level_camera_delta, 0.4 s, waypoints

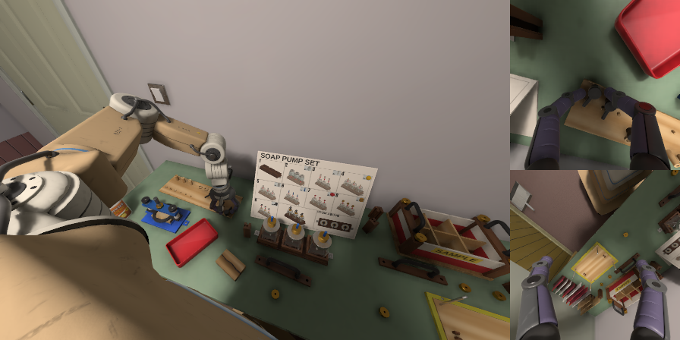R 407 265 -71, 0 100 0, -38 0 92, 126, tips 0 -74 146, 0 74 147. L -118 592 401, 0 100 0, -100 0 -9, 28, tips 0 22 146, 0 -22 146. Base. Head 38 42. Camera 621, 0 67 74, 100 0 0

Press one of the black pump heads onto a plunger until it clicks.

R500500500t500500500i500500500 L500502500500500500491t500495500i500505500 B500500500
